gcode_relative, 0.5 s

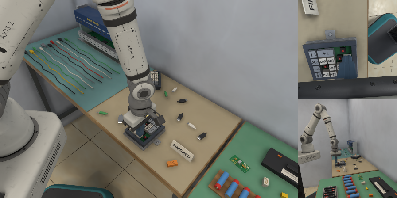R 198 -361 868, 0 0 -100, -79 61 0, 0. Base. Camera -259 -408 1479, 72 3 -69, 9 -100 4

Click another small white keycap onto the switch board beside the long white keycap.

G91 G1 X11.6 Y2.5 Z28.8 A0.2 B0.2 C0.5 S22.0
